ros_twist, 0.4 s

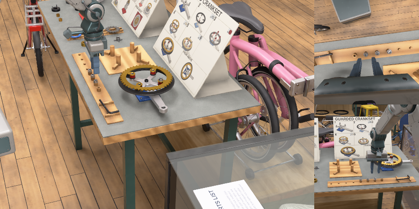R 525 72 76, 1 0 -100, 17 98 0, 28. Base. Camera -69 -1473 985, 40 74 -54, 88 -47 1

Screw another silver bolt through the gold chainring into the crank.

twist: {linear: {x: 0.000, y: 0.001, z: -0.036}, angular: {x: -0.01, y: 0.00, z: 0.06}}
gripper: {position: 0.028}
cmd_vel: {linear: {x: 0.000, y: 0.000}, angular: {z: 0.000}}
